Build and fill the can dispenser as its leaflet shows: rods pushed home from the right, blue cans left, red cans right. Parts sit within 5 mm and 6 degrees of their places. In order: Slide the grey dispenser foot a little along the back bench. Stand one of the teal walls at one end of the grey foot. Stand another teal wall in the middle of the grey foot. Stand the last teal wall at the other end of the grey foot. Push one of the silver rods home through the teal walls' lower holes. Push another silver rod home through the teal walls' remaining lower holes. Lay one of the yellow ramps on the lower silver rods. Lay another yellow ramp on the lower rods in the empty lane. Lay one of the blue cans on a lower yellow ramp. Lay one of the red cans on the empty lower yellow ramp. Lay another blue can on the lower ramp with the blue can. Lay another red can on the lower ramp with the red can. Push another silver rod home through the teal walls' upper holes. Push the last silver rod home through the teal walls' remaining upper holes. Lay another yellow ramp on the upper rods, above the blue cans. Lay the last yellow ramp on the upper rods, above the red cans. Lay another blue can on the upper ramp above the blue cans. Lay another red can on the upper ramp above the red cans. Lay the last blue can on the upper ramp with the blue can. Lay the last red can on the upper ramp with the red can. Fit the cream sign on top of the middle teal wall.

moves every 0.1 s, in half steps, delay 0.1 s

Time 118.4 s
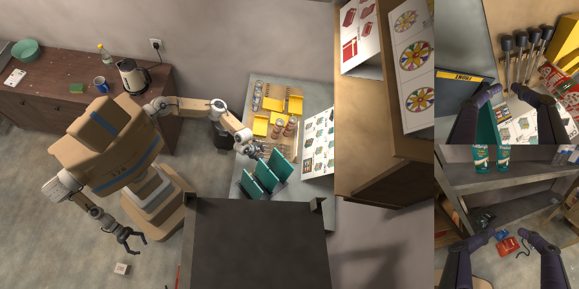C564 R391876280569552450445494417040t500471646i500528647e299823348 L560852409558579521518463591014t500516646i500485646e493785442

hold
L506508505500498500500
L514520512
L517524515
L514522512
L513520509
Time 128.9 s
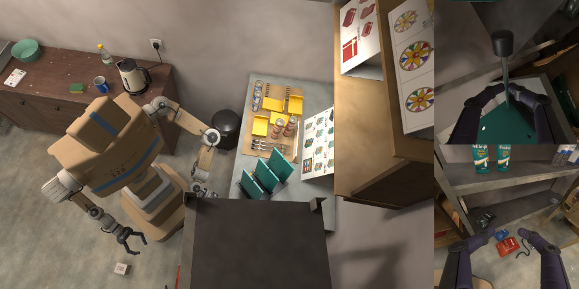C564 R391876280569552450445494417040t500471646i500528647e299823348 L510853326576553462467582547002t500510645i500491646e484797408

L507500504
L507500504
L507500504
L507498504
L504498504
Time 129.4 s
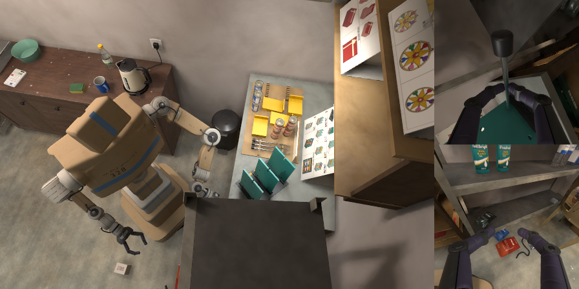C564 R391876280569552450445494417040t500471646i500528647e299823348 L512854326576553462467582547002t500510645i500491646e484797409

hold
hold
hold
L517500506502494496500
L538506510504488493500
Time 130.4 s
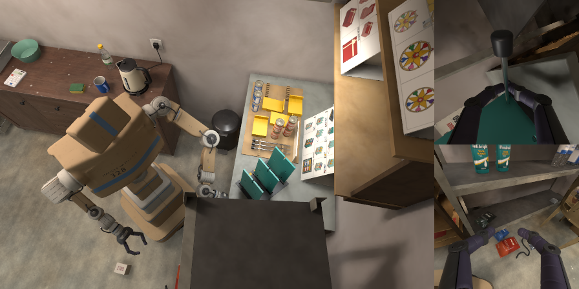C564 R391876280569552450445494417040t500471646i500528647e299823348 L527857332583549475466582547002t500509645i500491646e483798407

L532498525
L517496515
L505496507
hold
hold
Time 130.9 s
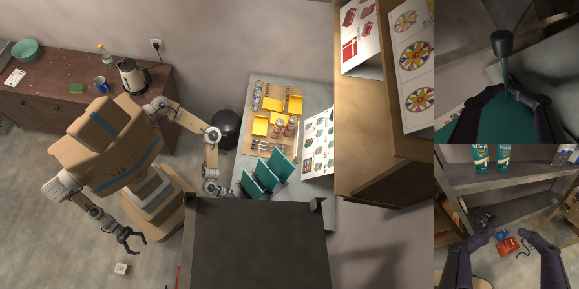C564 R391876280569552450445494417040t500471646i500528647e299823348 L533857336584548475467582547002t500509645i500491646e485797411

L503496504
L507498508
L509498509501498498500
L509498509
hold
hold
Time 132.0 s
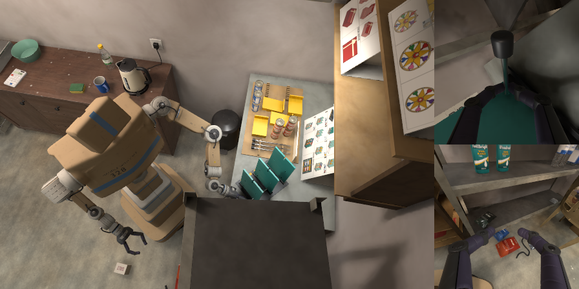C564 R391876280569552450445494417040t500471646i500528647e299823348 L538857340585548476467582547002t500509645i500491646e486796413

L509498509
hold
hold
hold
hold
hold
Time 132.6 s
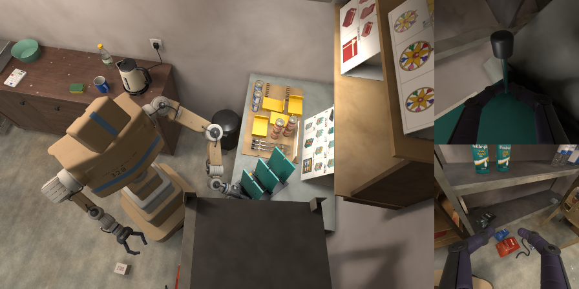C564 R391876280569552450445494417040t500471646i500528647e299823348 L540857341584548476467582547002t500509645i500491646e487795414

hold
Lt500493497i500509496
Lt500501500i500501500
Lt500502500i500498500
Lt500503500i500497500
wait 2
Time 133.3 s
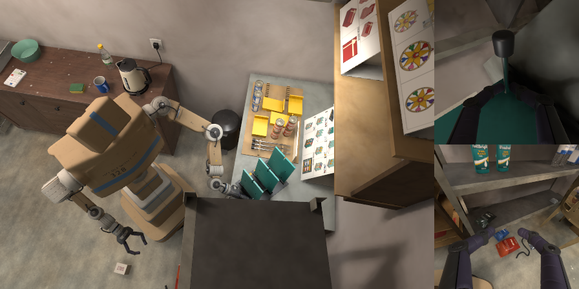C564 R391876280569552450445494417040t500471646i500528647e299823348 L540857341584548476467582547008t500513646i500488646e487795414

Lt500502500i500498500
hold
L486490502
L464478504
L444474492t500501500i500499500
L428476464
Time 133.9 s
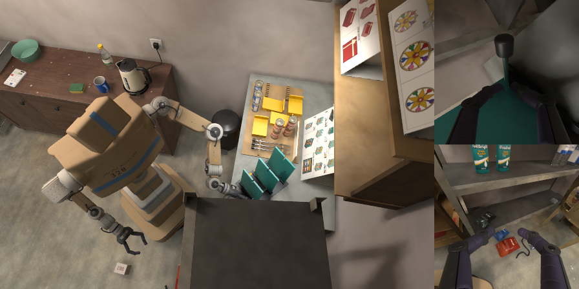C564 R391876280569552450445494417040t500471646i500528647e299823348 L537856341584548476467582547012t500515646i500486646e488795415

L420482437499498502500
L418484428
L437492435
L473504451498500499500
L511510479
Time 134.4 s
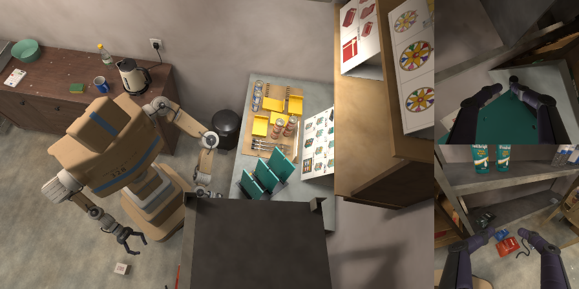C564 R391876280569552450445494417040t500471646i500528647e299823348 L518852327584549476466582547014t500516646i500485646e481798403

L538508505
L549504527
L551500537
L548498538
L545496536
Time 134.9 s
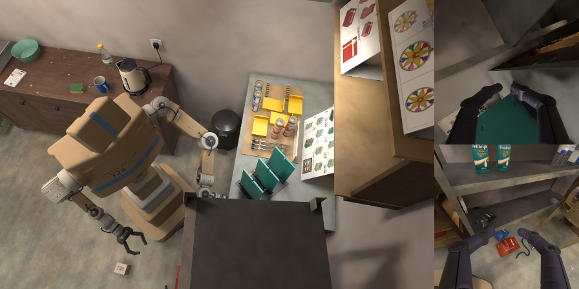C564 R391876280569552450445494417040t500471646i500528647e299823348 L527854328584548476466582546014t500516646i500485646e482798404

L535496529e514490521
L523498521e511490514
L515498514
L513496513
L516496513
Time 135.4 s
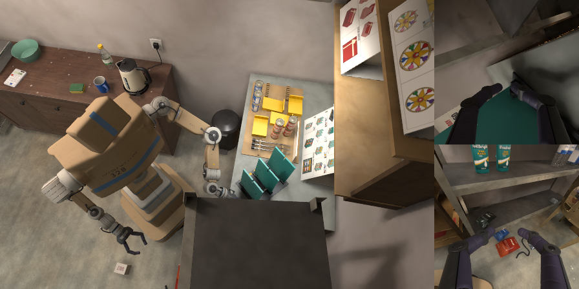C564 R391876280569552450445494417040t500471646i500528647e299823348 L535854335584548476466582546014t500516646i500485646e485796410

L519496516
L515496514
hold
hold
hold
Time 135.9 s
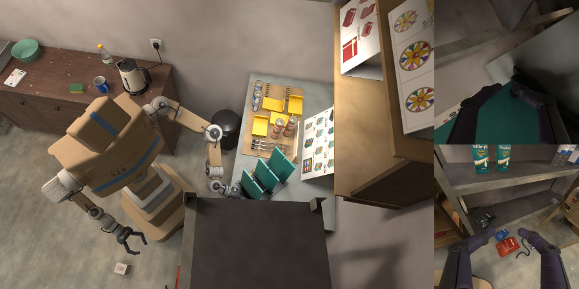C564 R391876280569552450445494417040t500471646i500528647e299823348 L539854338584548476466582546014t500516646i500485646e487795413

L478492496
L454484493
L432472502503500504500
L420464512507502508500
L421466523515508514500
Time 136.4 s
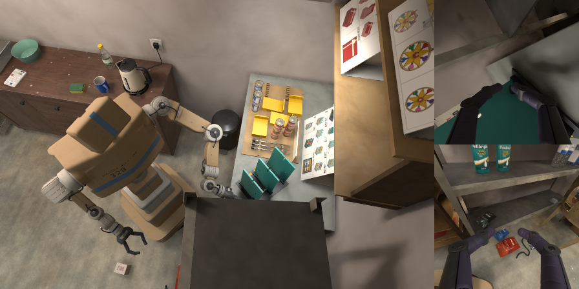C564 R391876280569552450445494417040t500471646i500528647e299823348 L529850337583550476465581547014t500516646i500485646e487796413

L432470533522512518500
L449476548528514516500
L461482561531514513500
L470488572534514508500
L479494579533514505500
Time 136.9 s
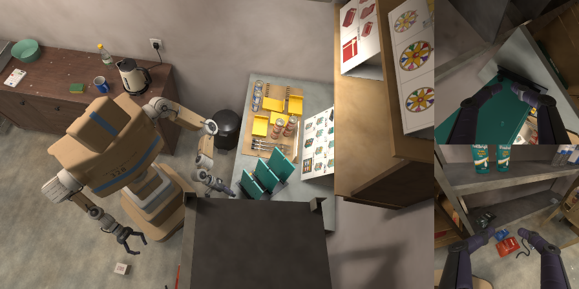C564 R391876280569552450445494417040t500471646i500528647e299823348 L514845349572566480461563568014t500516646i500485646e480808426

L485496584534516504500
L492498588534516504500
L504498587534516504500
L512498584533516505500
L521498582532518507500
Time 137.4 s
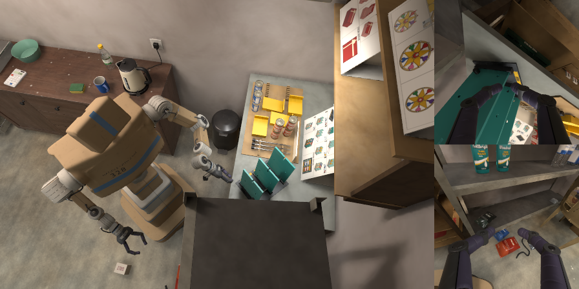C564 R391876280569552450445494417040t500471646i500528647e299823348 L512845371566574490471538588014t500516646i500485646e467819440

L529498580531518509500
L538500575531518509500
L545500572532518507500
L551500568533518505500
L555500565533518501500
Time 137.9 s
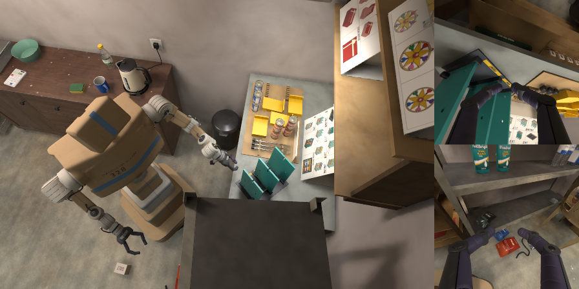C564 R391876280569552450445494417040t500471646i500528647e299823348 L522845390559581500486510598014t500516646i500485646e455825442

L559500561533516496500
L563502556535516497500
L573504555534514504500
L580506551531512509500
L586510547530512517500
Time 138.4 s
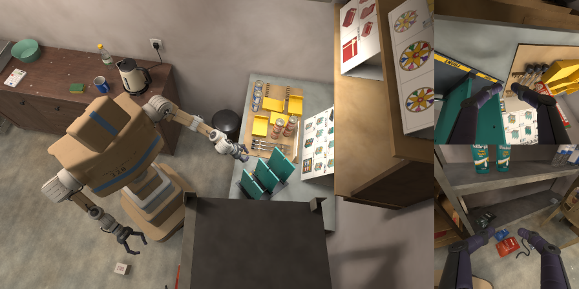C564 R391876280569552450445494417040t500471646i500528647e299823348 L539847406559580515501481598014t500516646i500485646e461822444

L585510540524510523500
L578510532519508525500
L567508527515506523500
L547504517512504517500
L530500511507504513500
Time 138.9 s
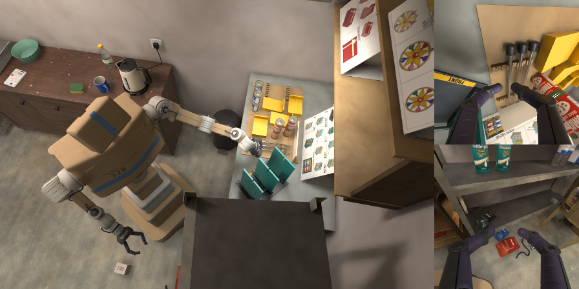C564 R391876280569552450445494417040t500471646i500528647e299823348 L560850415543586527514464592014t500516646i500485646e477811435

L513498504
L504498502
hold
hold
L504510504
L512522508
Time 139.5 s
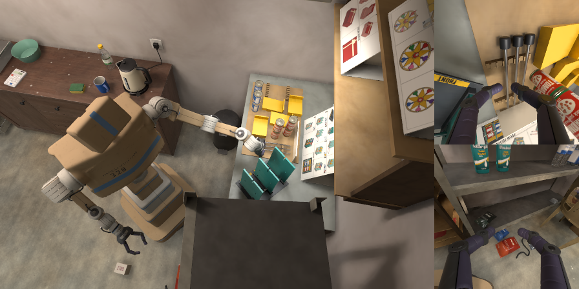C564 R391876280569552450445494417040t500471646i500528647e299823348 L563851416540587529517463591014t500516646i500485646e482806432

L513528511
L511526510
L510522507
L508516506
L506514505
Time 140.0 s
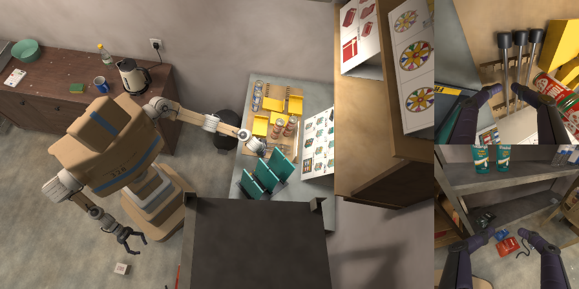C564 R391876280569552450445494417040t500471646i500528647e299823348 L566858419540587529516462591014t500516646i500485646e484804433

L504512504
L501506503
hold
hold
Lt500496500i500504500
hold
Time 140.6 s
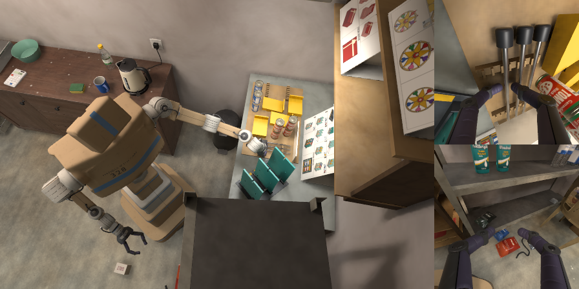C564 R391876280569552450445494417040t500471646i500528647e299823348 L568862420540587529516463591014t500516646i500485646e484803432

Lt500496500i500504500
Lt500496500i500505500
Lt500501500
Lt500499500i500501500
Lt500496498i500505497
